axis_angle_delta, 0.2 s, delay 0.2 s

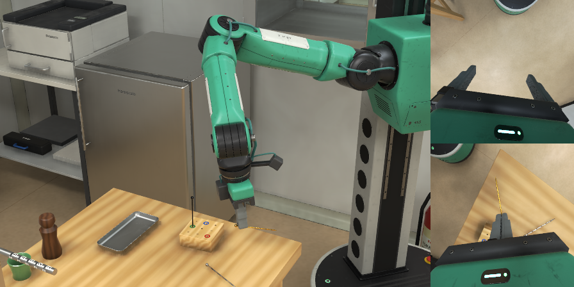R 411 -689 66, 1 11 -99, 100 -5 0, 1. L 576 -49 283, 0 0 -100, 0 100 0, 110. Camera 1564 -1056 855, -87 23 -44, 27 96 -2

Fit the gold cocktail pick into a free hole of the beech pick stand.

right position: -0.1 0.0 0.1; gripper: 0.0
left position: 0.0 0.0 0.0; rotation: -0.71 -0.70 -0.04 0.1
